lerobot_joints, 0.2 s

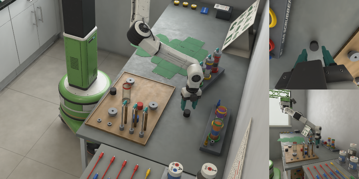R joints 77 77 -118 92 74 -63 77, 749 -322 867, 0 0 -100, -81 -59 0, 52. Torso joints 550. Base. Camera 932 -1696 2121, -26 71 -65, 92 38 6
{"j1.pos": 77.0, "j2.pos": 76.7, "j3.pos": -118.1, "j4.pos": 92.3, "j5.pos": 73.8, "j6.pos": -63.3, "j7.pos": 76.8, "grip.pos": 56, "t1.pos": 549.8, "forward.pos": 0.0, "left.pos": 0.0, "turn_left.pos": 0.0}

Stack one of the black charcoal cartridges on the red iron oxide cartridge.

{"j1.pos": 76.6, "j2.pos": 75.7, "j3.pos": -118.5, "j4.pos": 91.1, "j5.pos": 73.2, "j6.pos": -62.8, "j7.pos": 76.4, "grip.pos": 56, "t1.pos": 549.7, "forward.pos": 0.1, "left.pos": -0.1, "turn_left.pos": 0.0}
